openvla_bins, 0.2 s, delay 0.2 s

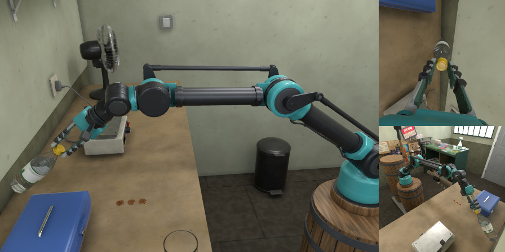R -396 66 996, -76 55 35, -64 -74 -22, 30. Camera 656, -2 -90 -44

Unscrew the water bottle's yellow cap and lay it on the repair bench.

129 129 128 181 88 113 0
